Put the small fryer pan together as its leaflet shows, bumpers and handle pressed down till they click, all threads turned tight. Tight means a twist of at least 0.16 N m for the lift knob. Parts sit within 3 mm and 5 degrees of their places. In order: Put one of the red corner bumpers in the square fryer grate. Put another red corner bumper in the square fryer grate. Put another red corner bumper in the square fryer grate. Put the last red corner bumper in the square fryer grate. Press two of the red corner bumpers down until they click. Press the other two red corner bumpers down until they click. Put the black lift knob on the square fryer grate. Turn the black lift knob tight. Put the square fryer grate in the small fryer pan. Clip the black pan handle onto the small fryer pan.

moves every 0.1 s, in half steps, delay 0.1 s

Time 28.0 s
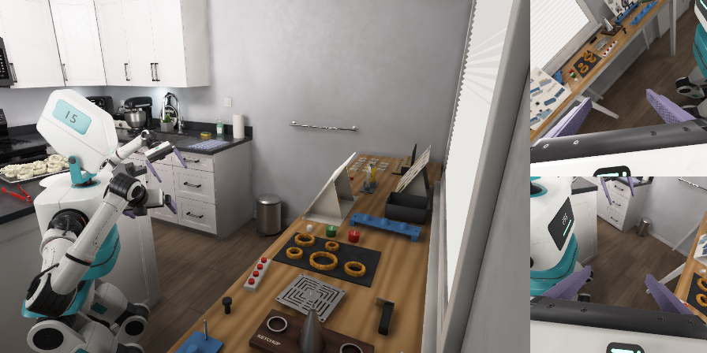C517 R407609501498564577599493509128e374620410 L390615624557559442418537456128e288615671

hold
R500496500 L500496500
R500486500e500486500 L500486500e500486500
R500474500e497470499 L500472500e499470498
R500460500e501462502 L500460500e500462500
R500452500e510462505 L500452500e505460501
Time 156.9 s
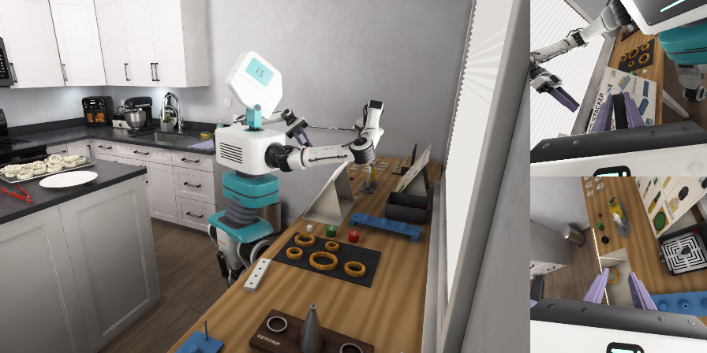C517 R620592639500587550557541429046e592567544 L557589663528547417423563509025e467574743

R439454515503496517500 L516484457503532482500e571518471
R438454517503496517500 L515484456503532482500e565500468
R438454517504494519500 L516484457503532482500e566496463
R436454518504494519500 L515482458503532482500e566494458
R436456518501494518500e505488520 L515484458503532482500e564500452
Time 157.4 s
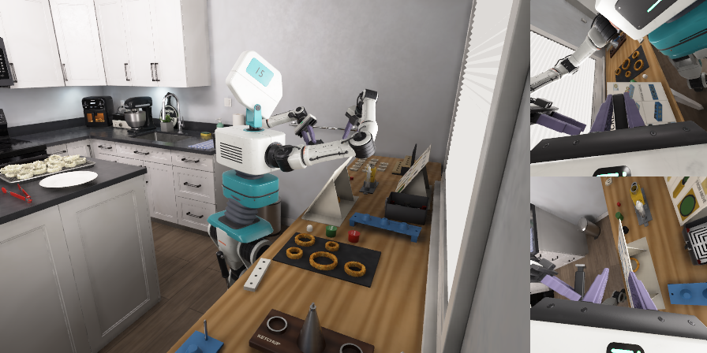C517 R603579643484584552553552433046e593562548 L562585652510547412441574533025e486577734

R439458518501494518500 L516484460503530482500e562506448
R441464519503496517500 L513488464504528484500
R450480518503496512500 L510490473503520489500
R462496518502498508500 L506492483502512492500
R475508517 L503496493500506496500
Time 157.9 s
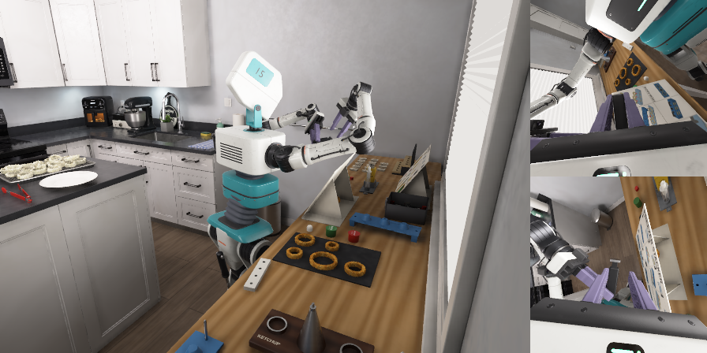C517 R588570648471580553548560436046e594559552 L565581643494549413461579547025e501576722

R488512512 L501500497
R496510505
hold
hold
hold
R498508504
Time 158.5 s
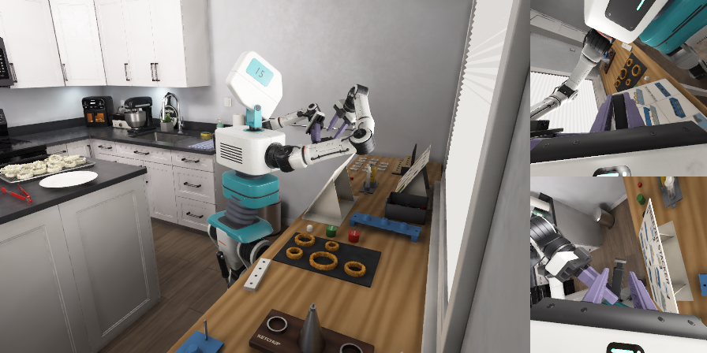C517 R586572650470580553548560436046e594560553 L565581642493549413463580548025e503576720

R493516509
R488526514500498500500
R484534519
R485534518
R489528516
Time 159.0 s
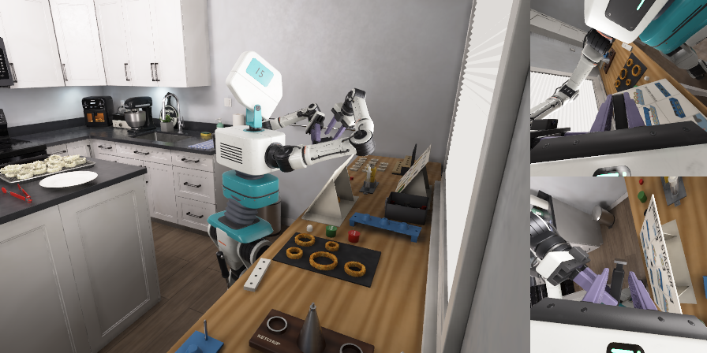C517 R583578653470580553548560436046e595561553 L565581642493549413463580548025e503576720

R491520512
R493512509
hold
R498502501
R500500500500500500460
